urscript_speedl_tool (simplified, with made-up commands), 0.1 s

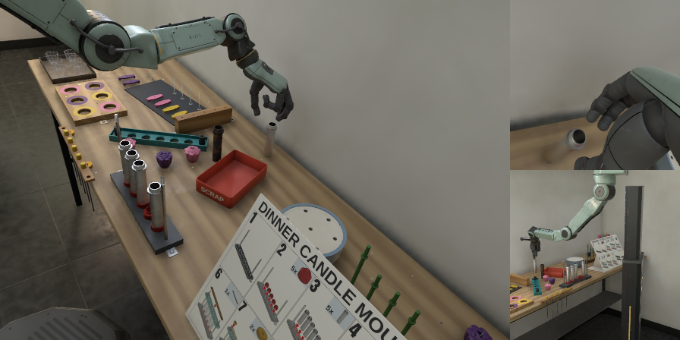R 99 527 961, 3 100 -2, 98 -4 -19, 48, tips 19 22 149, 31 90 150, 8 90 150, -13 49 79. Base. Camera 689, 7 61 79, 99 -11 0

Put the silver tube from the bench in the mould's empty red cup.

speedl(in_tool([0.029, 0.045, 0.039, 0.03, 0.01, 0.00]), a=5)
rq_move(148)
set_thumb([0.000, 0.000, 0.000])
set_index([0.000, 0.000, 0.000])
set_middle([0.000, 0.000, 0.000])
set_ring([0.000, 0.000, 0.000])
set_base([0.000, 0.000, 0.00])
